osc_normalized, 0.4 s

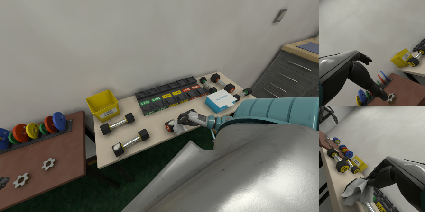R 282 -368 101, 64 31 -71, 64 31 71, 0, tips 12 39 125, 20 48 125, 4 49 127. L 421 261 186, 61 -43 -67, -55 38 -75, 96, tips 15 12 123, 21 -106 124, 4 -106 125. Base. Head -43 49. Camera 105 -53 622, 48 -45 -75, -68 -73 0

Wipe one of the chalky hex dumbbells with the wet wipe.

[0.212, 0.100, -0.135, 0.004, -0.001, 0.001, 1.00, 0.003, 0.030, -0.018, -0.002, -0.024, -0.011, 0.001, -0.011, -0.010, 0.000, 0.000, 0.000, 0.000, 0.000, 0.000, -1.00, 0.000, 0.000, 0.000, 0.000, 0.000, 0.000, 0.000, 0.000, 0.000, 0.000, 0.000, 0.000, 0.000, 0.000]
